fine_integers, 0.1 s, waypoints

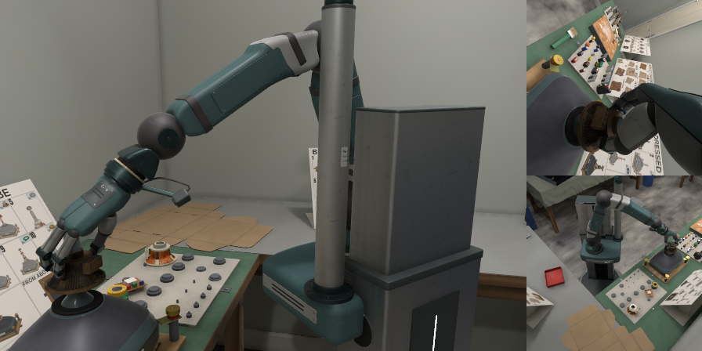R 88 564 210, 40 25 -88, -49 87 2, 43, tips 15 17 124, 24 76 125, 6 75 125. Base. Camera -579 631 473, 83 -51 -21, -52 -85 0
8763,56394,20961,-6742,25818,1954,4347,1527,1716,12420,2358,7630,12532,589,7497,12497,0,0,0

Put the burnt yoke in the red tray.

8793,56380,27643,-6727,25809,1967,2829,1630,2958,12223,2291,6871,12431,657,6958,12341,43,1,7
